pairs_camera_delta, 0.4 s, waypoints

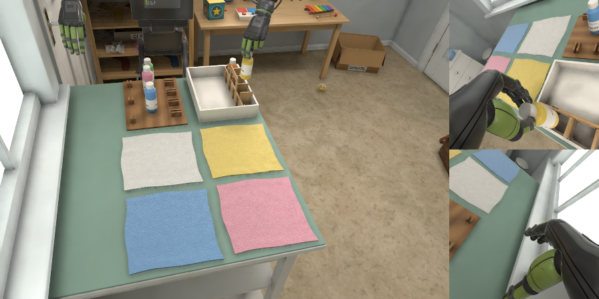R -498 -376 1213, -7 71 70, 18 70 -69, 96, tips 15 -12 123, 21 106 124, 4 106 125, -13 107 122, -28 104 102. L 91 -361 1299, -7 71 70, 42 -62 67, 19, tips 15 -29 124, 24 -62 125, 6 -63 125, -10 -42 56, -22 -42 50. Base. Camera 1682, 7 -71 -70

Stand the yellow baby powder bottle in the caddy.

R: position x=+0 y=+0 z=+0 rotation rx=+0.0 ry=+0.0 rz=+0.0 thumb thumb_x=+0 thumb_y=+0 thumb_z=+0 | L: position x=-2 y=+20 z=+18 grip=-15 thumb thumb_x=+3 thumb_y=-20 thumb_z=-6 index index_x=-2 index_y=+11 index_z=-4 middle middle_x=-1 middle_y=+10 middle_z=-4 ring ring_x=+0 ring_y=+0 ring_z=+0 little little_x=+1 little_y=+0 little_z=+0 | base forward=+0 left=+0 turn_left=+0.0
